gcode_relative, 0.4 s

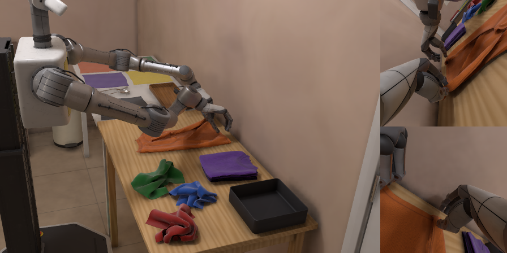R 801 44 840, 25 -21 -94, 96 -9 28, 24, tips 15 31 134, 25 71 135, 6 71 135, -11 72 132. L 783 210 823, 30 -19 -94, -23 94 -26, 0, tips 18 -45 132, 24 -61 135, 6 -60 135, -11 -57 132. Base. Camera 145 -1669 1747, 25 86 -44, 96 -26 4

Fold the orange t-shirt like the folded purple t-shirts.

T1 G91 G1 X-16.1 Y-14.1 Z31.8 A4.5 B3.3 C6.4 S30.2
T1 M100 (thumb) -1.2 -3.3 0.0
T1 M100 (index) 0.0 2.3 0.0
T1 M100 (middle) 0.0 3.7 -0.1
T1 M100 (ring) 0.0 2.3 0.0
T2 G91 G1 X0.0 Y-0.8 Z0.6
